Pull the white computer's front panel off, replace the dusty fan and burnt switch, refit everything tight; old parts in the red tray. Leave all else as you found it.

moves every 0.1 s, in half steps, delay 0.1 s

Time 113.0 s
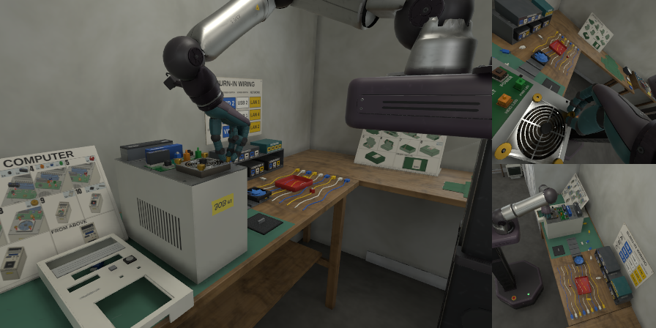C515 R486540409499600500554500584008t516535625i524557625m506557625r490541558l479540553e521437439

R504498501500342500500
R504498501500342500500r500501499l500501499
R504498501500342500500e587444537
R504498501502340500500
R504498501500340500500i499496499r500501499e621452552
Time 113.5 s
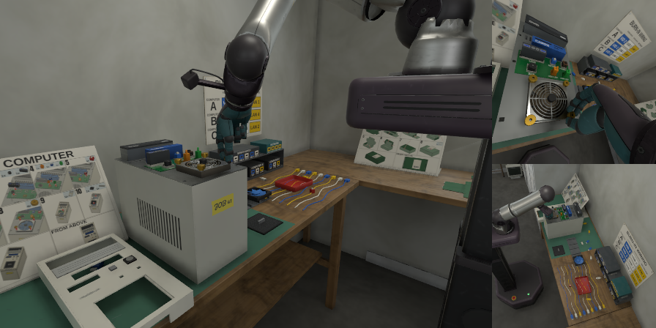C515 R486540409500600500451500587008t515534625i524556624m506557625r490542557l478541551e534426444

R504498501500342500500
R506498501500344500500
R504498501500344502500
R504498503500346502500
R504498503500348502500
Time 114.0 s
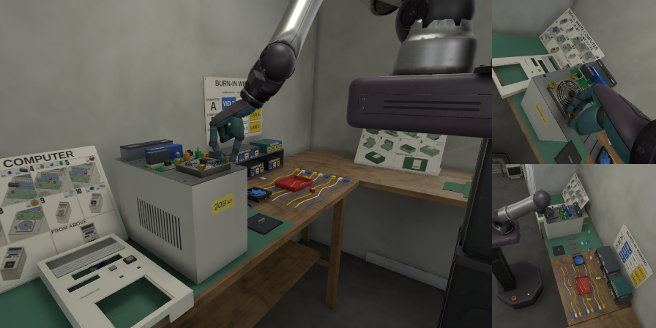C515 R486540409500600501400500499008t515534625i523556625m506556625r490543556l478542551e554418450

R504498503498348500500t499517494i499497499m500494498e512510512
R503498505498346500500
R502498502498344498500
R502498502498342498500e432548506
R500498502500342498500
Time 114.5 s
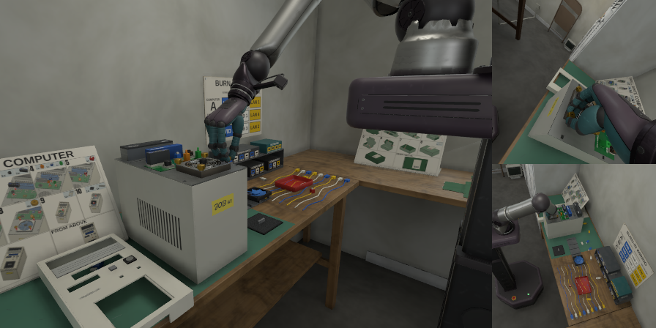C515 R487540409499600501451500413008t515534625i523557625m506556626r490543556l478542551e551422452

R500498502500342498500
R500498500500342498500
R500498500501342496500
R500498500501342496500
R498498500501346496500
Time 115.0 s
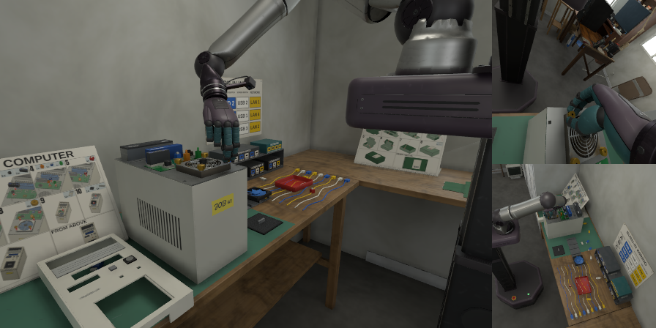C515 R487540410498600500554501416008t515535624i523557625m506557626r490543556l478542551e533432447

R500498498501360496500
R500498498503382496500t499515495i499495498m500492496
R500494498502420498500
R500490498
R502484498
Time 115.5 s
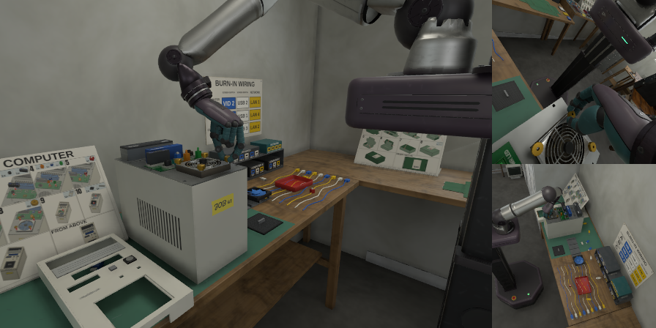C515 R486540410499600500598501482008t514536624i523558625m506558626r490543556l478542551e522434439

R502480498
R502480500t500510497i499496499m500492497
R502482500
R504486501
Rt501510497
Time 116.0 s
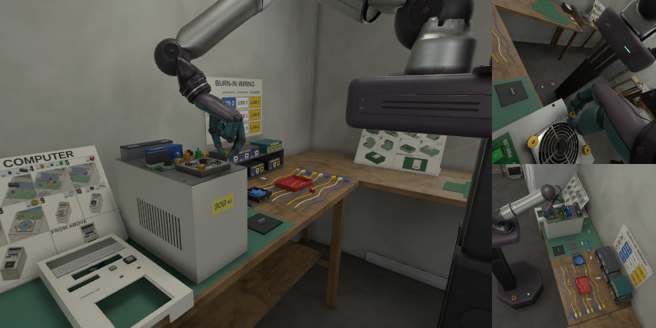C515 R486536410499600500599501486008t513535624i523558625m507559627r490543556l478542551e523432438

hold
hold
hold
R502494500500524500500
R504490503500554500500
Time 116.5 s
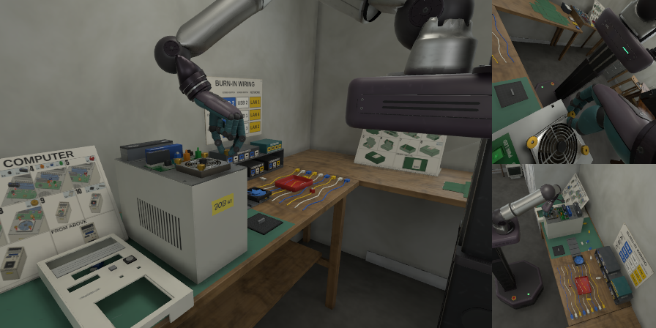C515 R486536410500600500599500486008t514535624i523558625m507559627r490543556l478542551e523432438

R503488507500592500500
R504488511498620500500
R504490515498636502500t501511497m499491496
R503494517498646502500t502513496i499495498
R503496519498650502500t502514495m499490495
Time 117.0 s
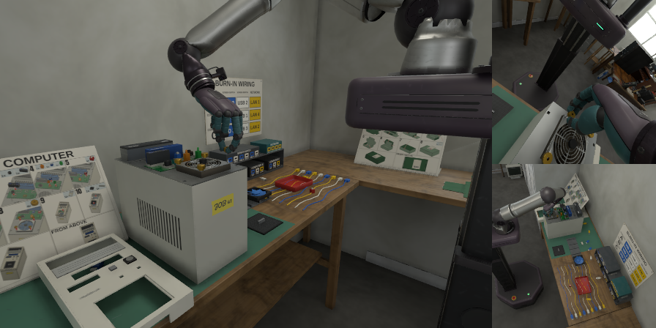C515 R486534411500600501569501427008t514535624i523558625m506558627r490543556l478542551e535428446

R505498519498652500500t502515495i499494498
R504498521498652500500t501515495
R504498521498650502500e597444505
R504498521500650502500e590444493
R504498521500650502500e580446485
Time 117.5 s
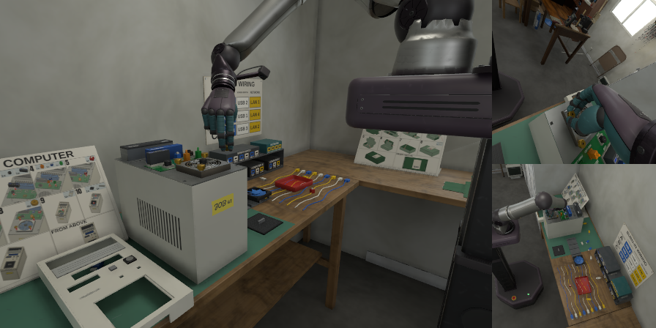C515 R486534414500600500474500403007t515536624i524558625m506558626r490543556l478542551e554419450

R505500519500652500500
R505500517500652500500
R508500514500652500500
R508500510502650500500
R509504506502650500500e465502492
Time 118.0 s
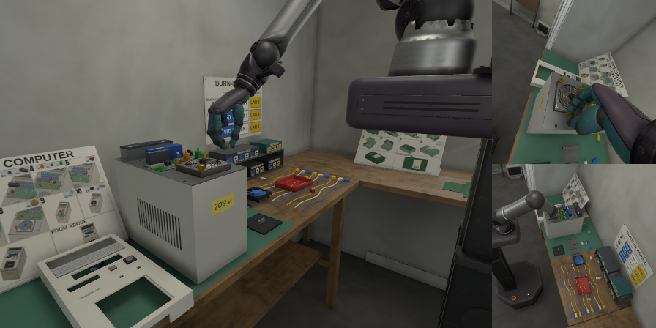C515 R486534417500600499404500472007t515536624i524558625m506558626r490543556l478542551e562412447

R508506503502646500500e433516490
R508512501502630500500e416528492
R508518499504606501500e412534491
R508528499504570499500e425540499
R507536497
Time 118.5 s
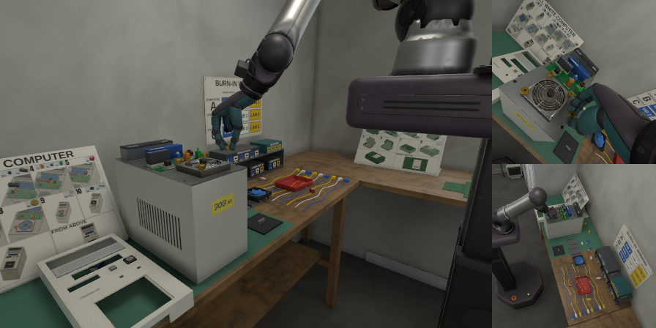C515 R486536418499600499417500556007t515536624i524558625m506558626r490543556l478542551e548416445

R504540499
R504540499t499510497i499496498m500493497
R504534499
R502526498
R502516498
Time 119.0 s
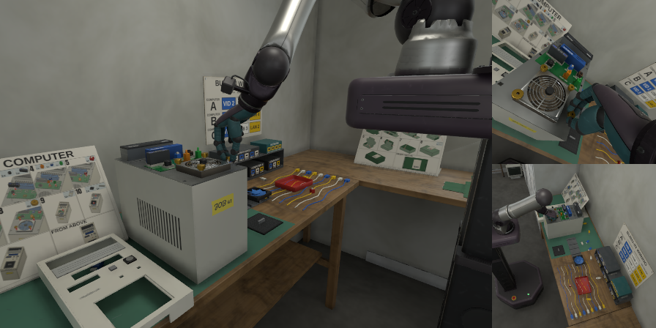C515 R487543418500600500424500565008t515535625i523558625m506558626r490543556l478542551e542424448

hold
hold
Rt500512497m500492497
Rt500513495i499495498m500492496
Rt500515495i499494498m500491496
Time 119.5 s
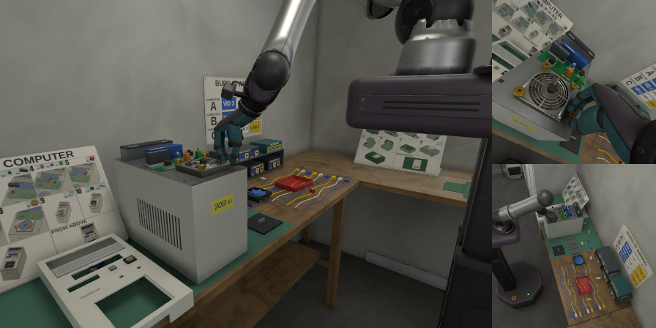C515 R487545418500600500424500565008t515535625i523557625m506557626r490543556l478542551e541425448

R502498500
hold
hold
hold
R502500500t500513496i499495499m500492497
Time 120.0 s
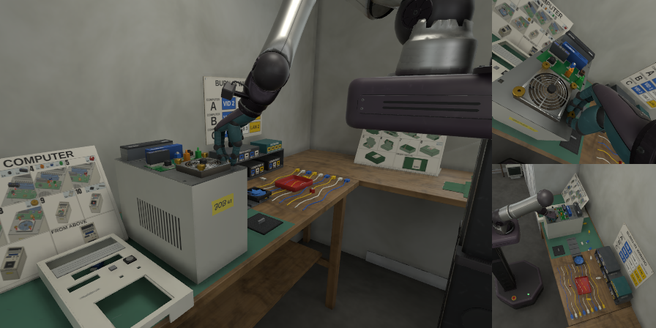C515 R487545418500600500424500565008t514535624i524557624m506557626r490543556l478542551e541425448

R502500500500502502500t500505499i499498500m500497499
Rt500499500i500501500m500501500
R502498498500500500500t500498500i500503500m500503500
R502486498t500496500i500505500m500505500
R502470498t500493499i500509500m500510499r500500503l500500502
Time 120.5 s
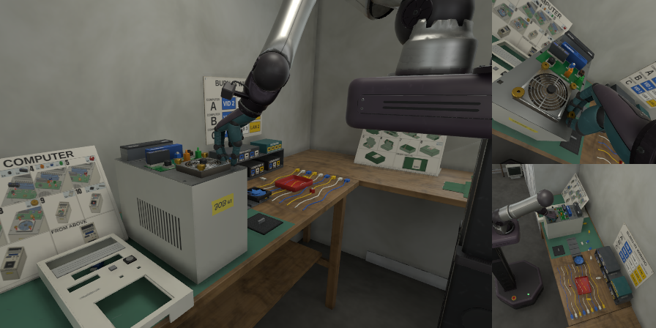C515 R487545418500600500424500565012t514533625i524559625m507560626r490543556l478542551e541424448

R504452499i500508500m500508499r500499504l500499503
R504446501500504500500t501497499i500504500m500504499r500498507l501497504
R500452500500524500500t501499500l501498505
R493464503500552502500m500499500r500500504l500500503e480484472
R485476504500590502500r500500502l500500503e444510470
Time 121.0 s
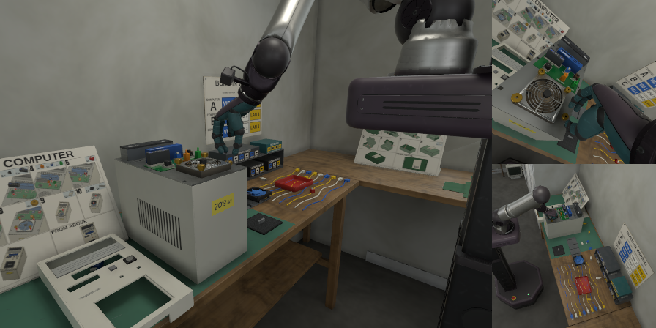C515 R487536418500600500428500569026t515527624i524567625m507567625r490541563l479539556e544416443

R479484506500620500500r500500502e422530470
R473490505500640500500l500500502e408546470
R469494505500648500500e407558472
R466496506500650498500r500499501e415566477
R464498508500652498500l501500501e424570483
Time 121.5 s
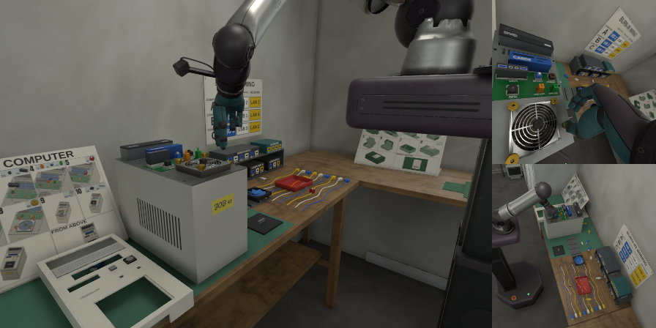C515 R481534420499600500503500600025t515527624i524567625m507567625r490541565l478539559e529424438

R464498510500652498500e435574491
R464500510500652500500
R468500509498650500500
R472500509498650500500
R478500508498650500500
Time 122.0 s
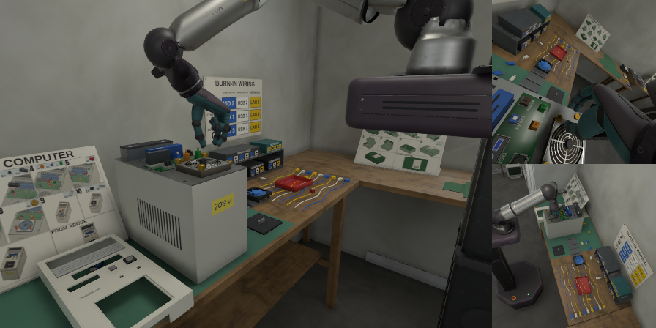C515 R473534422499600500587501548025t515527624i524567625m507567625r490540566l479539560e519437437

R484502507500650500500
R491508505500650500500
R498514502500648500500e546538565
R502526502498630500500e560550577
R504532503498608502500e565564582
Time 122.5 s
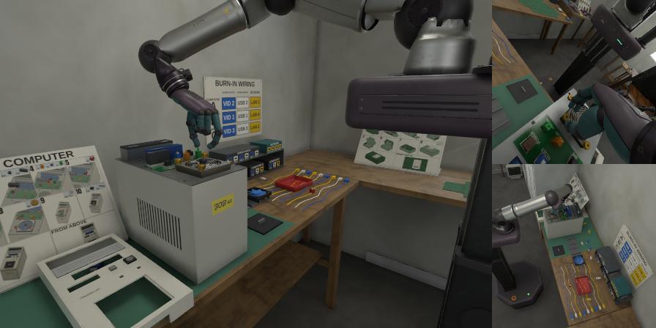C515 R470536423500600501587501451025t515527624i524567625m507567625r490540566l479539560e524446447

R504530501498570502500e552560564
R504522501e533550542
R502512498e517532521
hold
hold
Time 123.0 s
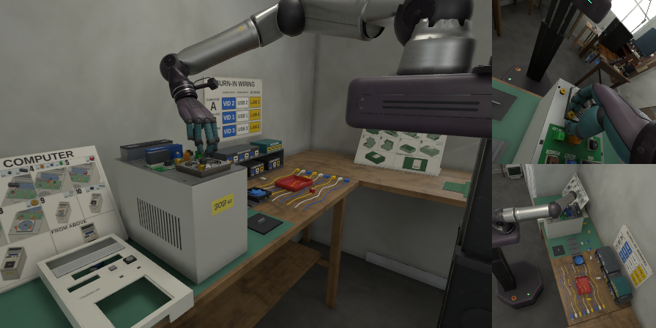C515 R471540423500600500562500421025t515527624i524567625m507567625r490540566l479539560e530454455

hold
hold
Rt500504500i500496500m500495500
R504498501500502500500
R504498501500500500500t500504500m500495500
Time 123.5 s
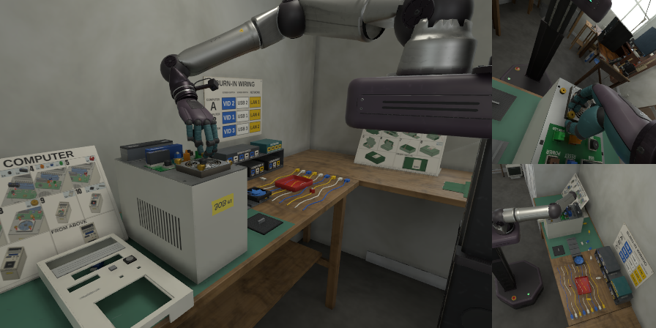C515 R471541423500600500562500421019t515529624i524564625m507563625r490540566l479539560e531455456

Rt500503500i500496500m500495500
Rt500503500i500496500m500495500
R502500498500494500500t500503500i500496500m500498500
R502500500500470500500t500504500i500496500m500501499
R502500500500436500500t499499500i500496500
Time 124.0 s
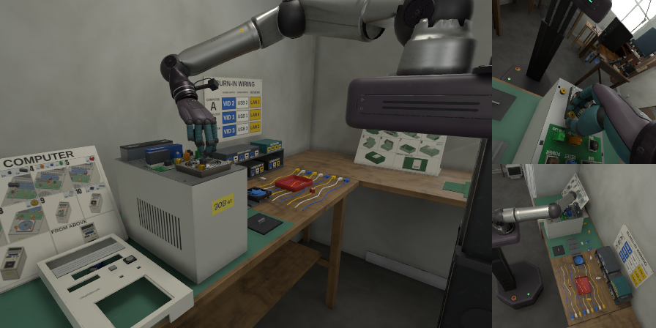C515 R471541423500600500565500424012t516533624i524558625m507560626r490540566l479539560e530455455

R500500498500398500500i500496500
R500498498502370500500t500504499i499499500m499497500
R501498496502352500500t501510498i499498499m499495499r500501498l500500498
R500496498502342500500t501515496i499495498m499493498r500500497
R502496498500340498500i499493497l501500497
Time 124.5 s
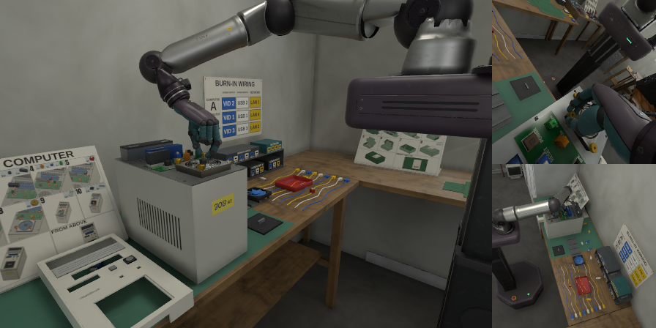C515 R470541423499600500600501496009t517535624i524557625m506559625r490540564l479539558e519453445

R504496499502338498500t499513496i499492497m500494498r500500497
R504496499502338498500r500500497l501500497
R504496499502336498500r500500497
R504496499502338498500r500500497l500500498
R504496501502338498500t498514495r500500497l500500498e550440519
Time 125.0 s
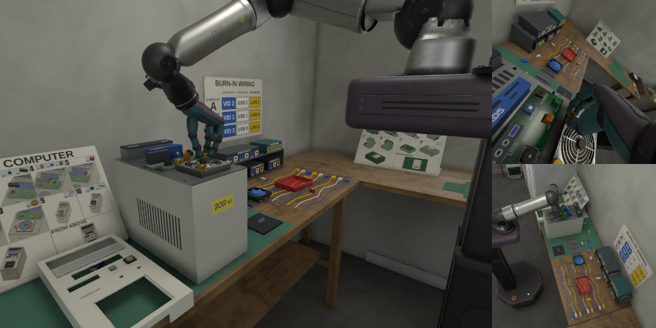C515 R470541423499600500550501587008t516535624i524556625m506558625r491540560l479540555e520442442

R506498501502338498500
R506498501502336498500i498495498m500494497r499501498l500500498
R506498501502336500500e597444547
R506498501500338500500
R508498501500338500500m500495498r500501499l500501499
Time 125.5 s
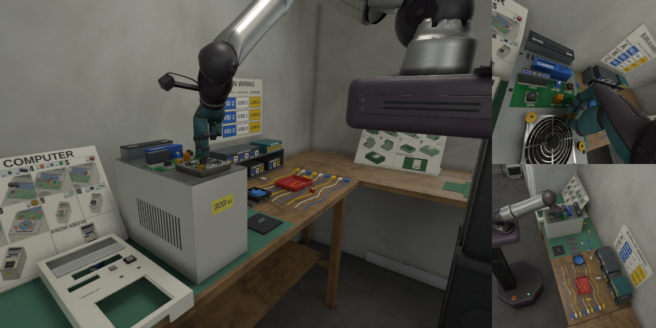C515 R470541423500600500446500584008t516534624i523555625m506557625r490540558l479540552e535431449

R508498501500338500500e614460542
R508498501502342500500e594460522
R508498503502346502500r500501499l500501499e556450492
R506498503499352504500
R503498505499354504500
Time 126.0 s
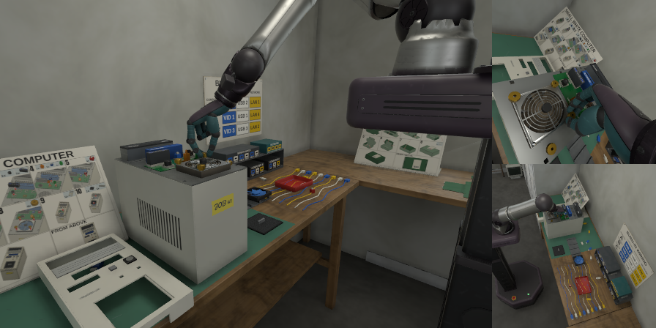C515 R471541422501600501400501494008t516534624i523556625m506557625r490542556l478541551e550421450

R503496505498354502500t498514495r499502499
R503496505500354500500
R503496505500350498500e427528475
R501498504500346498500
R501498504500342498500
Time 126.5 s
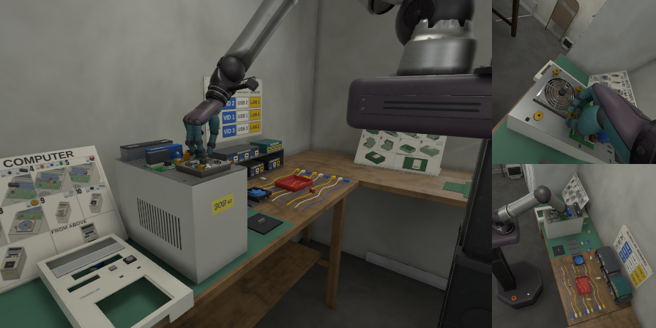C515 R471541423499600500451500413008t516534624i523556625m506557625r489543556l478541551e538421443

R501498504500340498500e408568478
R500496502502338498500t497515495
R500496502502338498500
R500498500502338498500t497513496m500494497
R498498500501342496500
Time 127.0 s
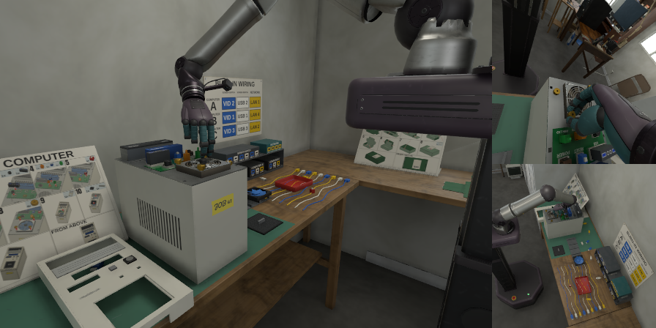C515 R471541423498600500554501416008t515535624i523557625m506559625r489543556l478541551e522433438

R498496498501356496500
R498496498503378496500
R500496498502418498500
R500496498500454498500
hold
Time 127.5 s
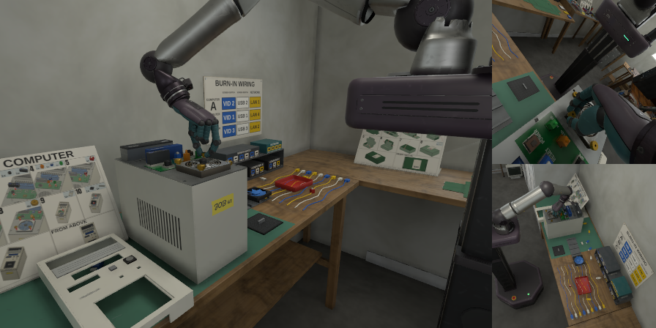C515 R471540423500600500597500475008t514536624i523557625m506559625r489543556l478541551e513436429

R502498498
hold
hold
Rt499509497i499496498m500494497
R503498496500506500500t500503499i500498499m500498499
R502496498500532502500t500499500i500501500m500501500
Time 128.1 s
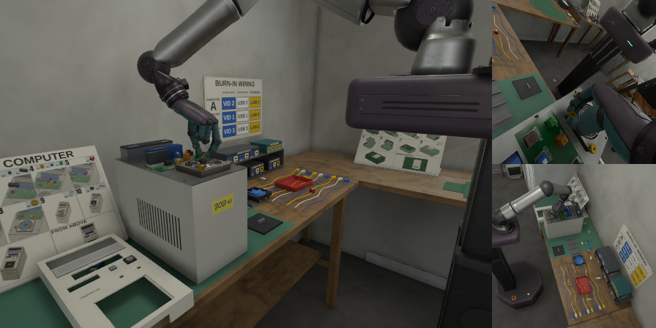C515 R471541423500600500598500478008t514535624i524557625m506560625r489543556l478541551e513436428

R502496498500564502500t500497500i500503500m500503500
R504494499500602502500t500495500i500505500m500505500
R504492501500630500500t500494500i500507500m500506500r500498504l500499504
R504490501500648500500t501496500i499506500m500503500l500499503e563468556
R506490503498658500500i500503500r500498507l501498506e576452552
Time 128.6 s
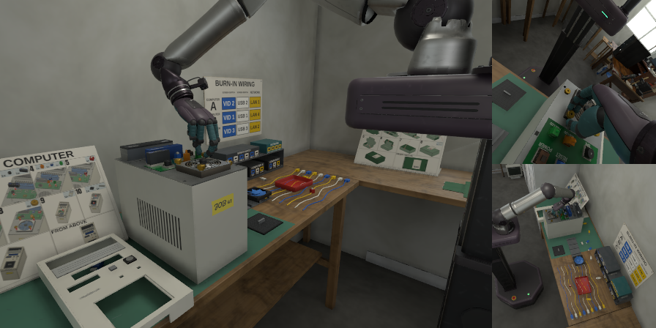C515 R470540423500600501565501424022t514529624i524565625m506566625r490542559l478541553e520434436

R506492501498660502500l501500503
R506494503498662502500r500500504l500500503
R504494503498662502500l500500502
R504496503498662502500r500500502
R506496503498658502500
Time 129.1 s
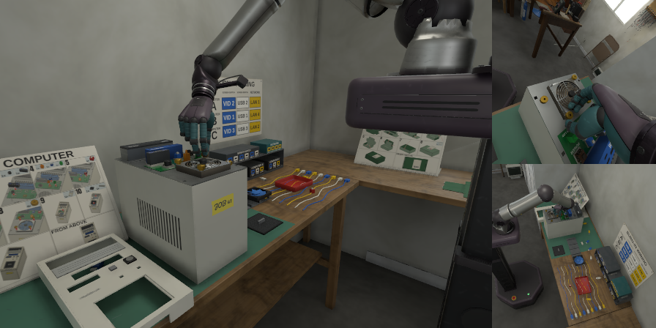C515 R470539423500600500463500407022t515529624i524566625m506565625r490541564l478540558e536422442

R508498501500652502500l501500501
R508500501500648502500r500499501
R510500502500646500500
R512500502500648498500l500499501e550534553
R512500502500650498500e514546545
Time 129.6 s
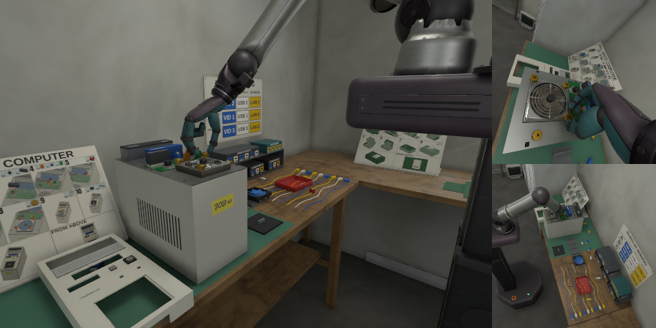C515 R470539423500600500402500482022t515529624i524566625m506565625r490540566l479539559e549418448

R510498500500654500500e472548523
R506496499502656502500e430544494
R505496497502660502500
R505496497504660501500e386542456
R505496497502660498500
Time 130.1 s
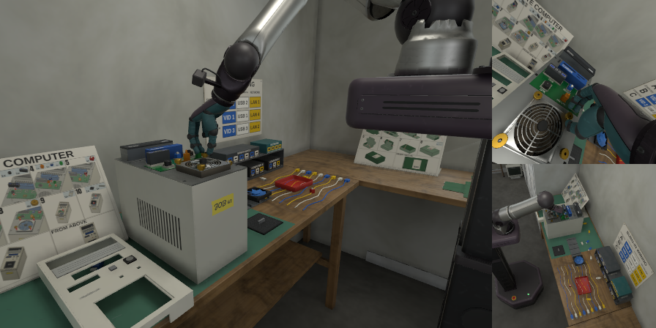C515 R470539423499600499437500577022t515529624i524566625m506565625r490540566l478539560e538427448

R505498495502660498500
R505498495502660498500
R505498495502660498500e423566466
R505498495500660498500
R505498495500660498500
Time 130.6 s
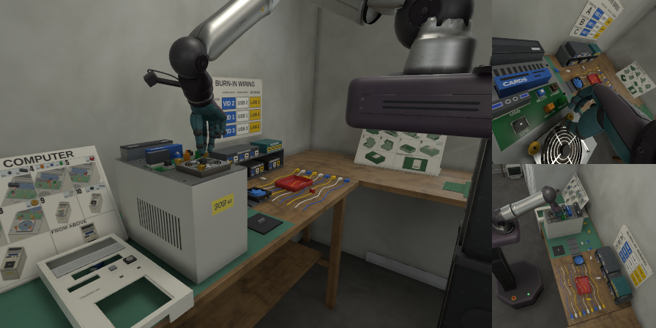C515 R470539423498600500539501592022t515529624i524566625m506565625r490540566l478539560e521437440

R505498497498660498500
R503498496498660498500
R502500498498660498500
R502502500498660500500
R502506502500660500500e537548555
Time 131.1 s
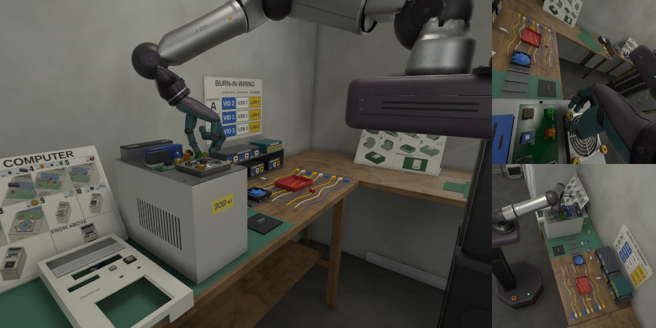C515 R471539423499600500600501509022t515529624i524566625m506565625r490540566l478539560e518448442

R502506502500658500500
R502506502498644500500
R502504500498622500500
R502502500498582500500
hold
